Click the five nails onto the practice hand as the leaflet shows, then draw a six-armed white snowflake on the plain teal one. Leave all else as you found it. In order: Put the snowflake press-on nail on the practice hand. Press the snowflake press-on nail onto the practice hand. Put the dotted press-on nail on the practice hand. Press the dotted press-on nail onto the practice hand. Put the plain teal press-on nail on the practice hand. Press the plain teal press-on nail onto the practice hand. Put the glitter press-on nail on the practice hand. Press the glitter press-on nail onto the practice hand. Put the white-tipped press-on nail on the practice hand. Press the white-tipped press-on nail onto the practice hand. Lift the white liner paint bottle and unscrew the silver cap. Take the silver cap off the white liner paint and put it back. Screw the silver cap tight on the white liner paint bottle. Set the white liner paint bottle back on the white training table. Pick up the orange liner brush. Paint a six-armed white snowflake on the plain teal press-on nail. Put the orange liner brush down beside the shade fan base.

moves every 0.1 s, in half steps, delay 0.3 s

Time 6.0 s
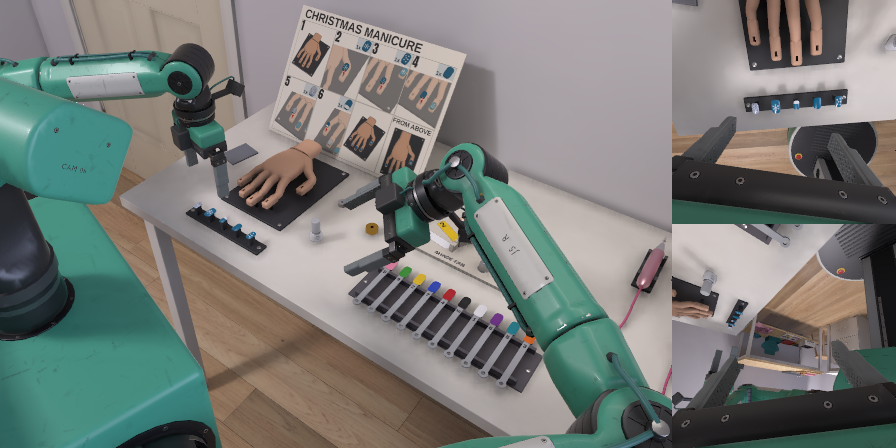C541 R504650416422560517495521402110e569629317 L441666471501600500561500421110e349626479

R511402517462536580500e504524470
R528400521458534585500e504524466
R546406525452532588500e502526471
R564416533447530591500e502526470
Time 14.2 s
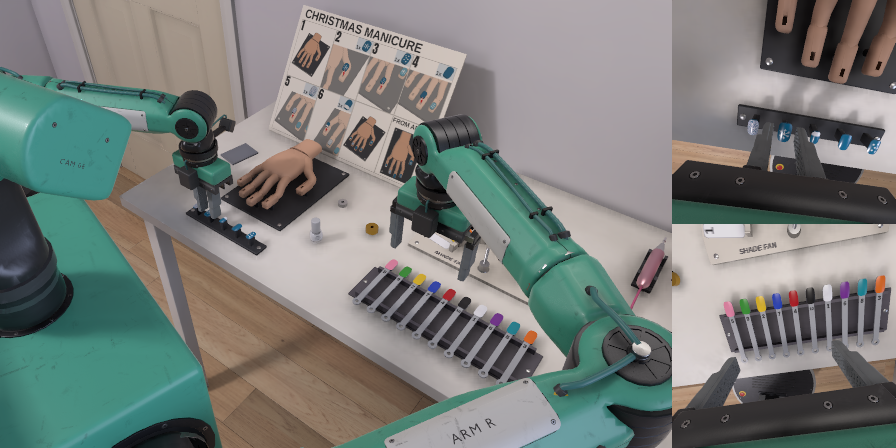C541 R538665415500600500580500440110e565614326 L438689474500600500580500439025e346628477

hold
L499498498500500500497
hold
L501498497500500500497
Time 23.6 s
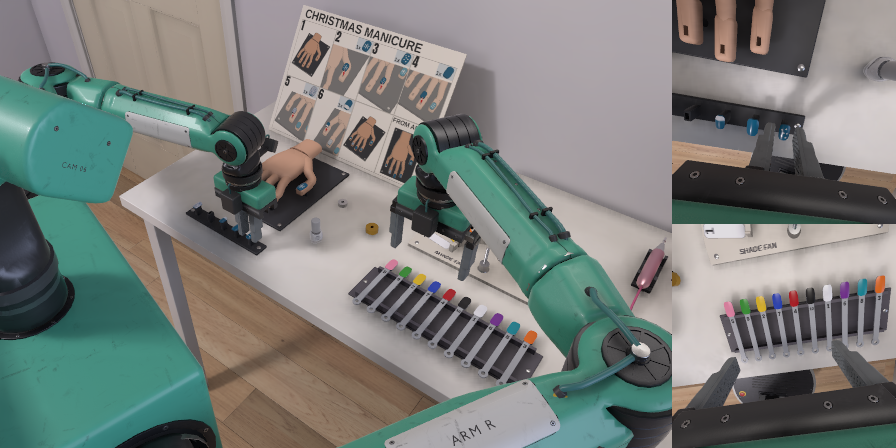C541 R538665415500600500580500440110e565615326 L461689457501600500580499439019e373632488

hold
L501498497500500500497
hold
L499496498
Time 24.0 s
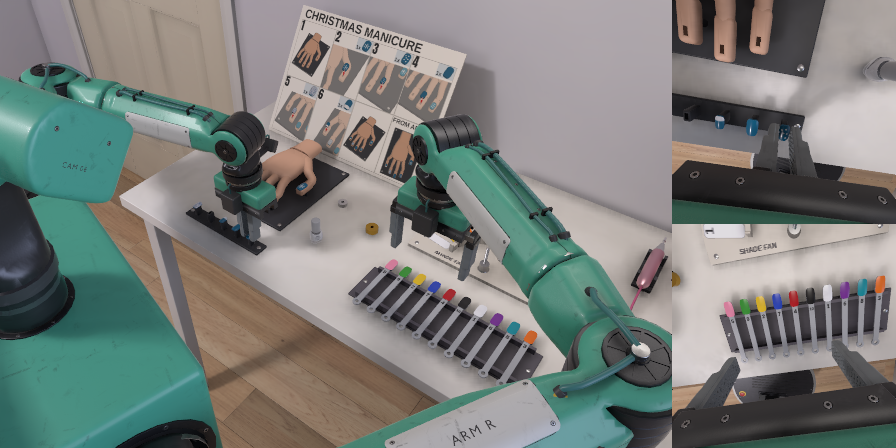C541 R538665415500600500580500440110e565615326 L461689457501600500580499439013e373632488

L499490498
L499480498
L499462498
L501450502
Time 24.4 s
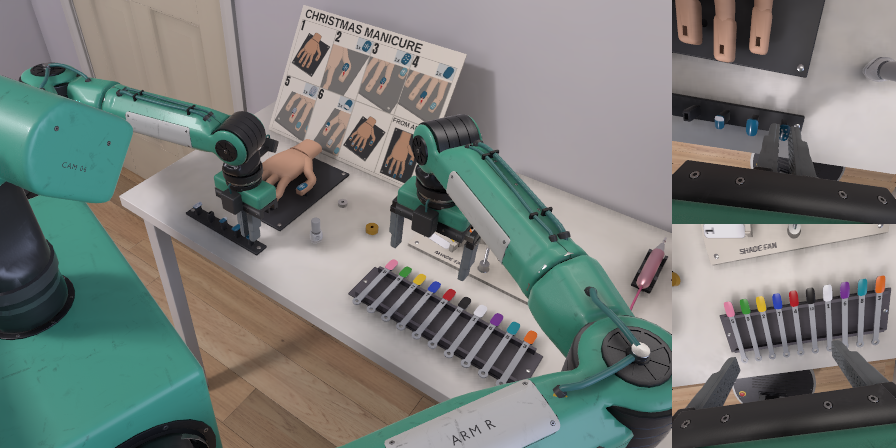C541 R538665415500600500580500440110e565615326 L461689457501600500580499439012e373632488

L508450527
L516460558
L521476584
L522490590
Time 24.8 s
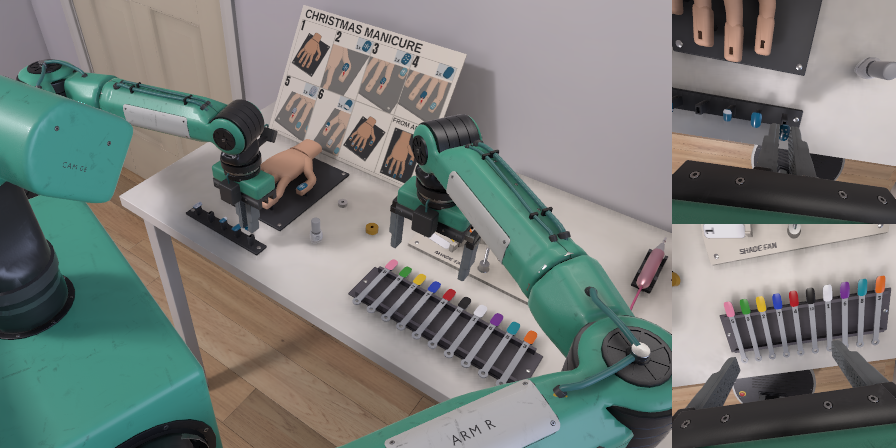C541 R538665415500600500580500440110e565615326 L461683457501600500580499439012e372630488

L517500577
L514500554
L507500526
L501498506
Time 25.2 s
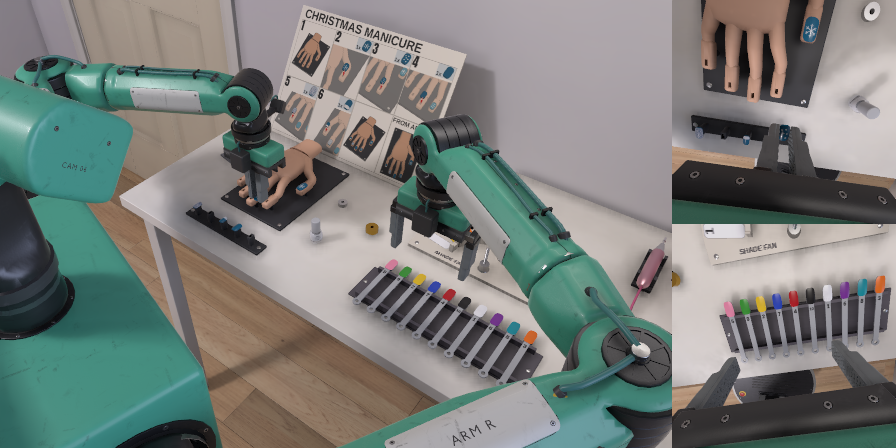C541 R538665415500600500580500440110e565615326 L465677473501600499580499439012e373629488

L499498498
hold
L501500497
L501518497
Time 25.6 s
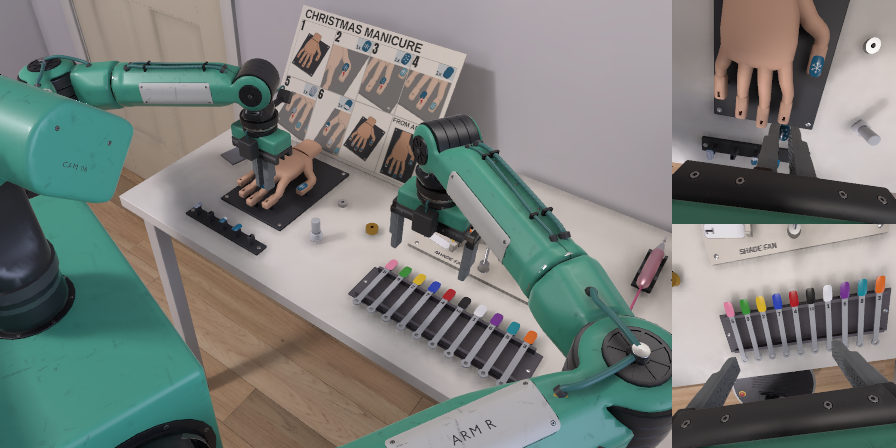C541 R538665415500600500580500440110e565615326 L466678481500600499580499439012e373630488

L499534498e504506500
L499536498e500506500
L498528496e504506500
L500520496e503504501
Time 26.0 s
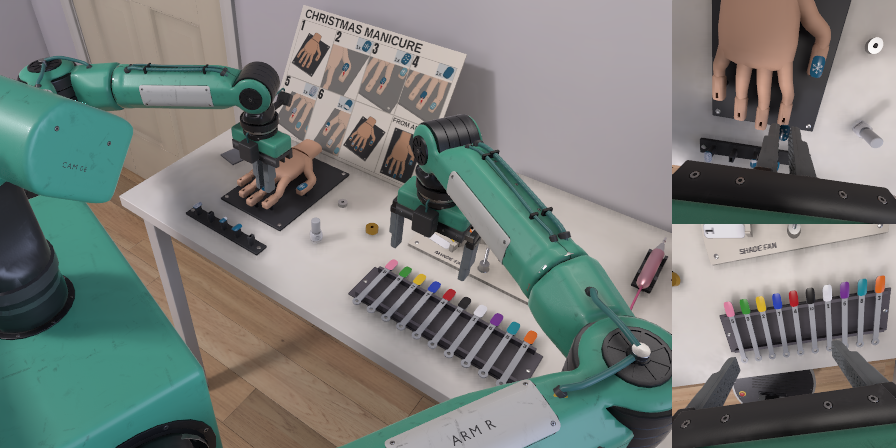C541 R538665415500600500580500440110e565615326 L466680481500600500580500439012e373630488

L501512497e503504501
L499510498
L499510498
hold
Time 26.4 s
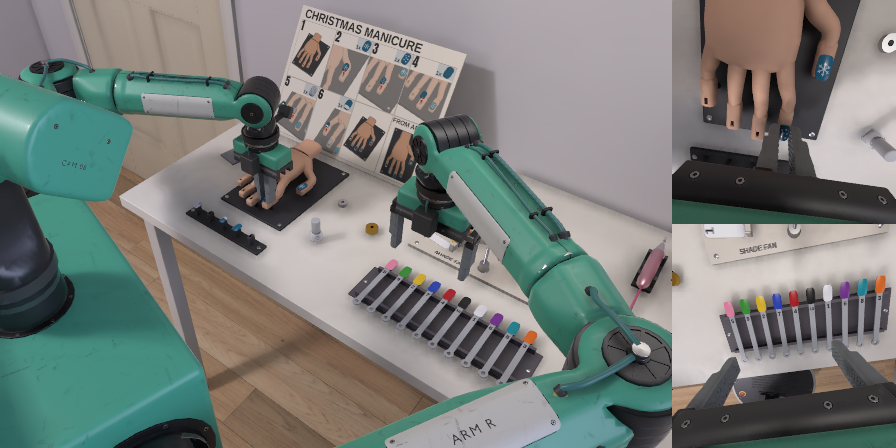C541 R538665415500600500580500440110e565614326 L466686481500600500580500439012e373631488

hold
hold
L499502498500500500506
L498498496
hold
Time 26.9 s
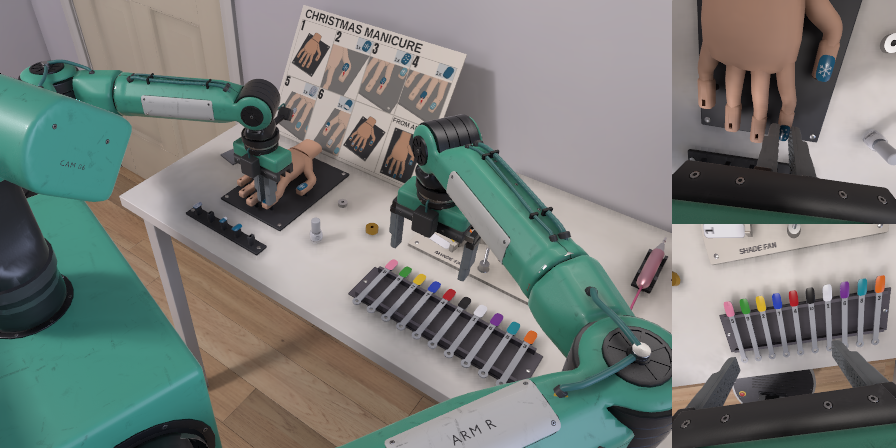C541 R538665415500600500580500440110e565614326 L466687481501600500580499439012e373631488

L500492496
L503484494
L507476492
L508482493
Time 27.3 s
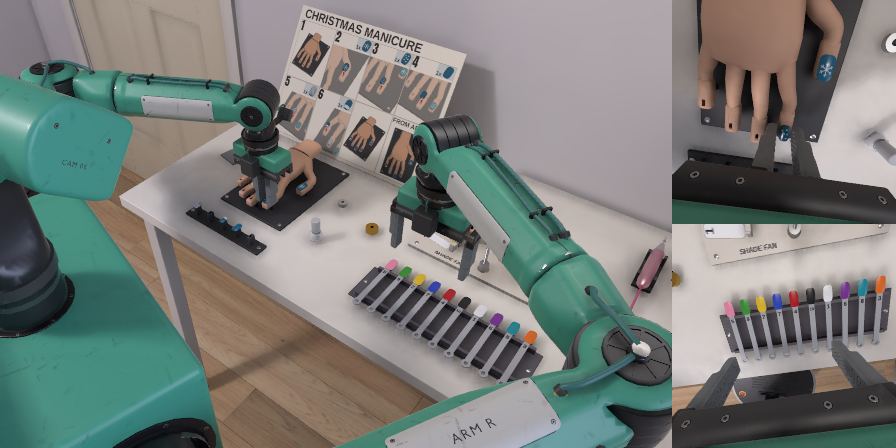C541 R538665415500600500580500440110e565614326 L466687481501600500580499439018e373631488

L503492496
hold
L499498498500500500497
L499498498500500500496
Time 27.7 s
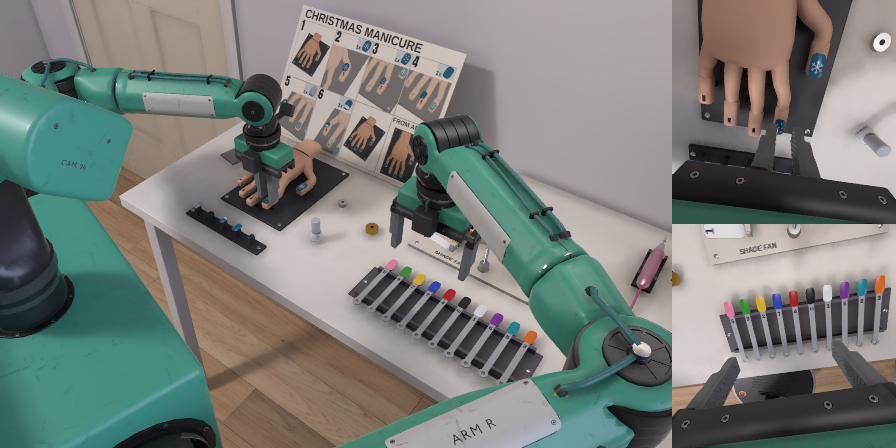C541 R538665415500600500580500440110e565614326 L468684480501600500580499439018e374631488

L499498498500500500497
hold
L501498497500500500497
hold
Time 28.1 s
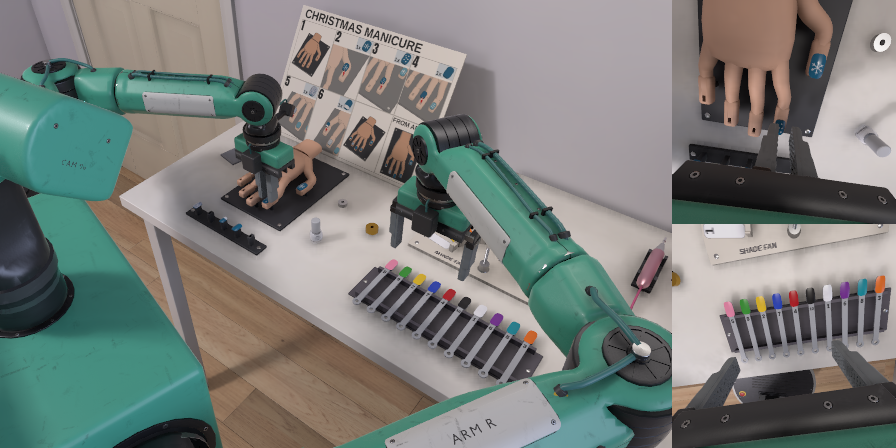C541 R538665415500600500580500440110e565614326 L467684480501600500580499439012e374631488

L499498498503500501497
hold
L499498498500500500506
L501506497
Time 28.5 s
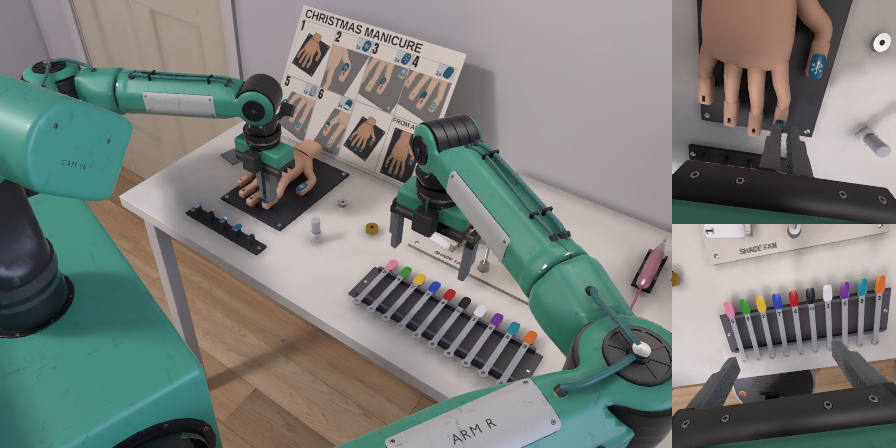C541 R538665415500600500580500440110e565614326 L468684480501600500580499439000e374631488

L501516497
L499520498
L498520496
hold
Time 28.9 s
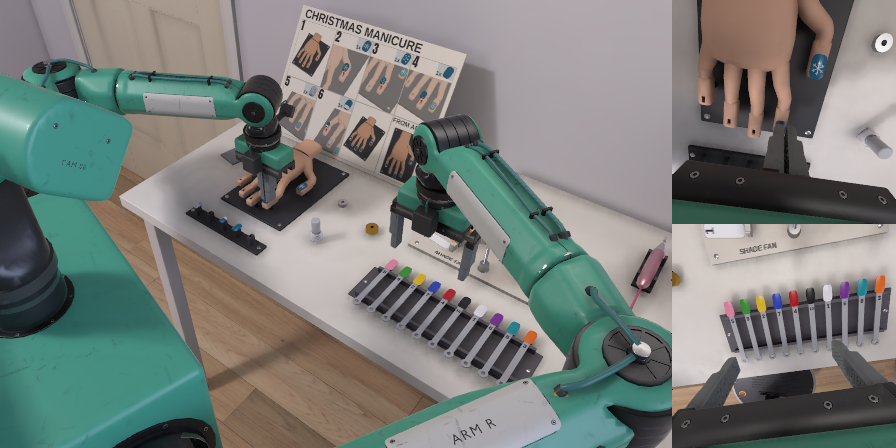C541 R538665415500600500580500440110e565614326 L468686480501600500580500439002e374631488

hold
L499510498
L499502498
hold
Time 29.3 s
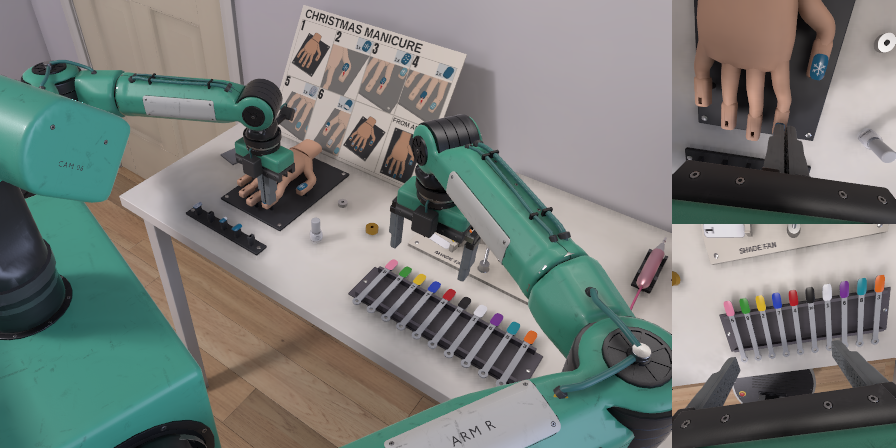C541 R538665415500600500580500440110e565614326 L468687480501600501580500440002e374632488

hold
hold
L498502496
L498498496500500500521
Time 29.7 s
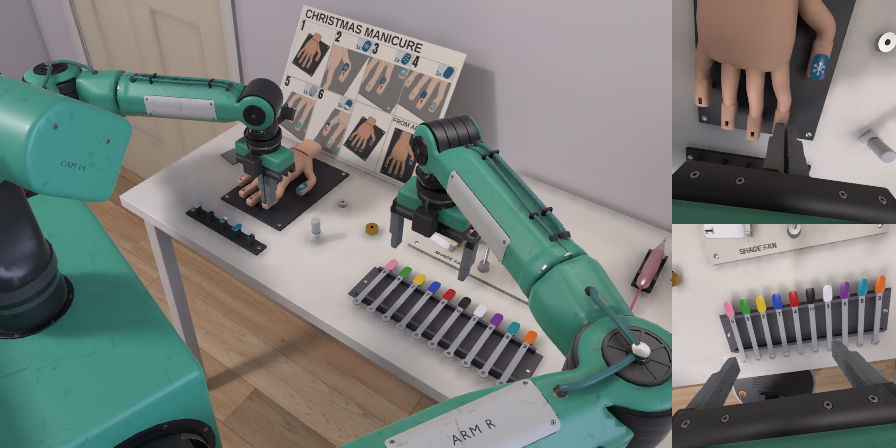C541 R538665415500600500580500440110e565614326 L468686480500600500580500439002e375632488

L497482495
L492468489
L472468465
L452480442
L443492429
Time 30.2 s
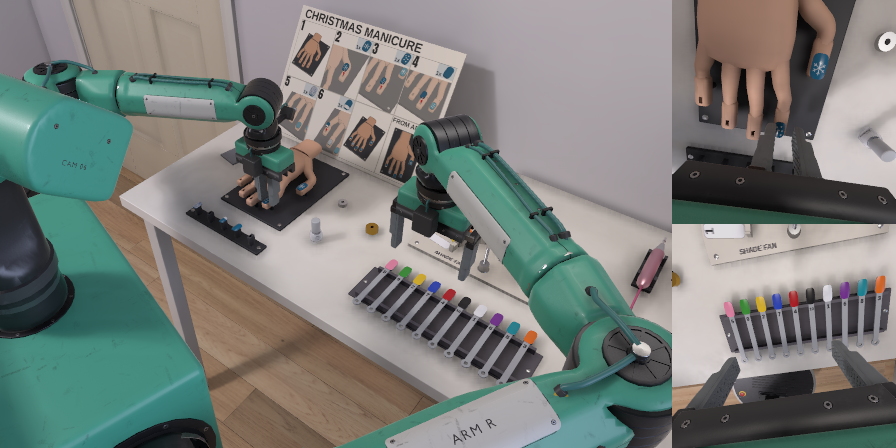C541 R538665415500600500580500440110e565614326 L467686480500600500580500439023e374631488

L445500432
L461512450
L477520471
L492516486
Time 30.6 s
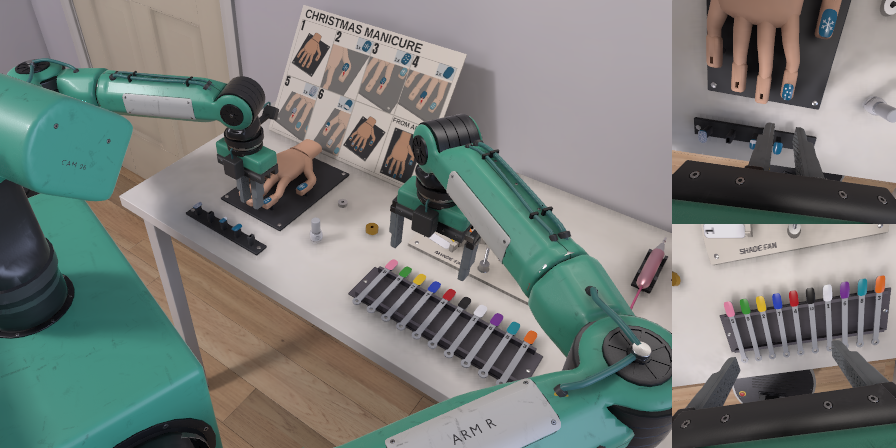C541 R538665415500600500580500440110e565614326 L459681470501600500580500439023e367630487

L497506495
hold
hold
L498510496e503498501
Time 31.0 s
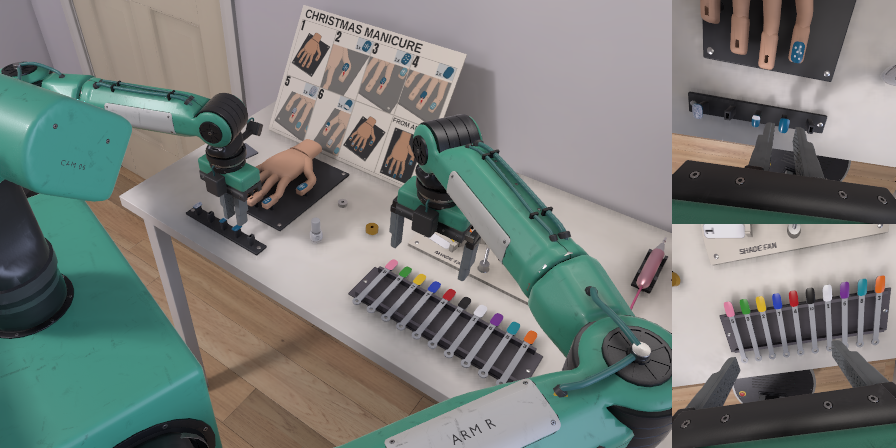C541 R538665415500600500580500440110e565614326 L453684463501600500580499440023e363631485

L498520496e503500501
L499522498e503502501
L501518497
L501508497
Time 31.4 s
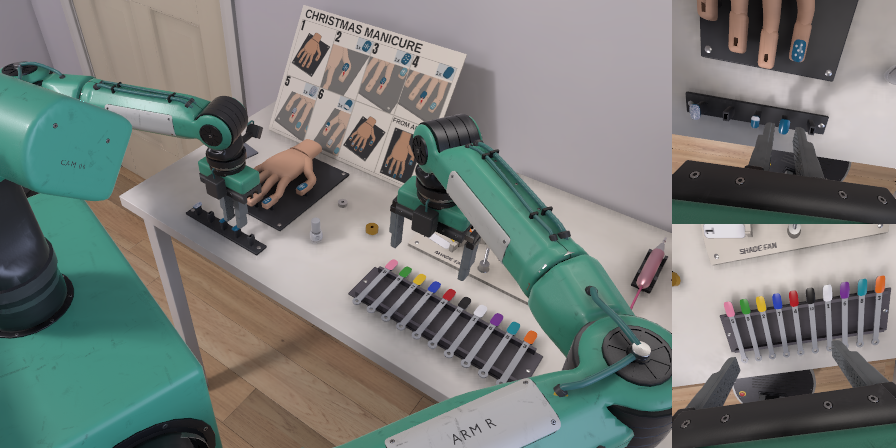C541 R538665415500600500580500440110e565614326 L453686463500600500580500439023e363630485

hold
L499498498
L499498498500500500497
hold
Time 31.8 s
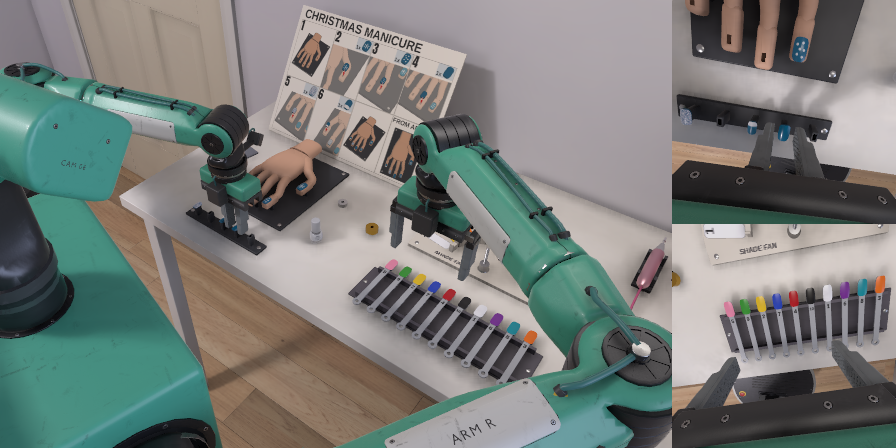C541 R538665415500600500580500440110e565614326 L453690463500600500580500439023e363631485

L501498497500500500497
hold
L499498498502500499497
hold
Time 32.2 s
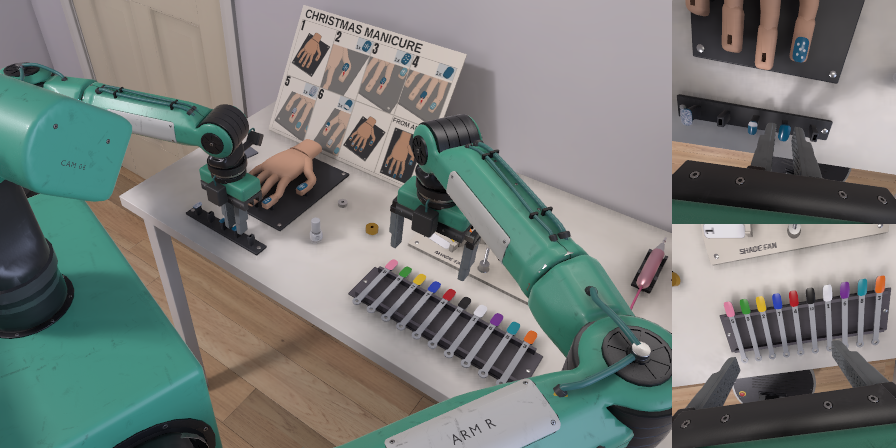C541 R538665415500600500580500440110e565614326 L453690463500600500580499439017e363631485

L499498498500500500497
hold
hold
hold
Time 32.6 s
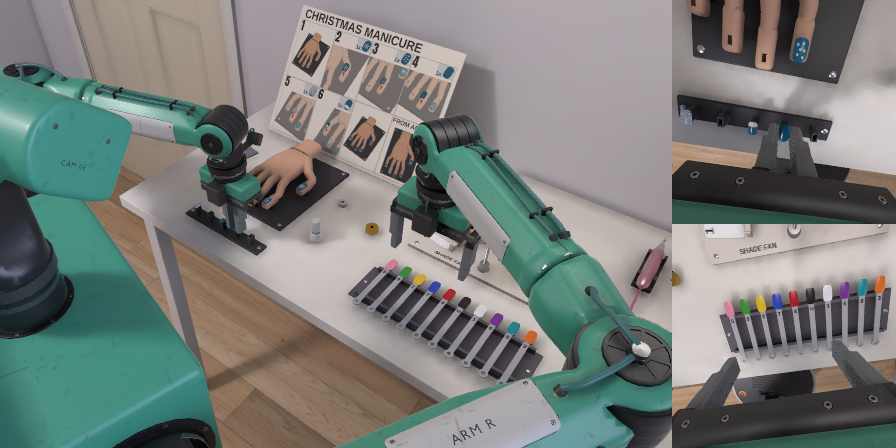C541 R538665415500600500580500440110e565614326 L453690463501600500580499439012e363631485

L501494497
L501486497
L499472498
L498460496
L503452510
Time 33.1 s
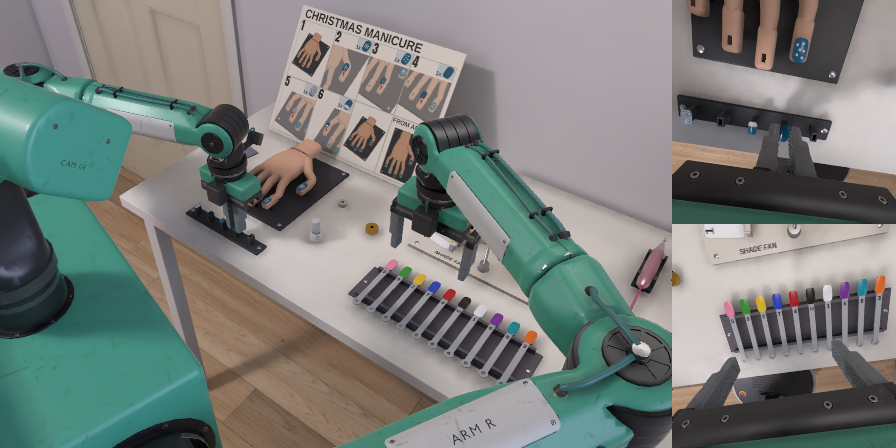C541 R538665415500600500580500440110e565614326 L453689463501600500580499439012e363631485

L508450532
L516462558
L520482578
L519496576
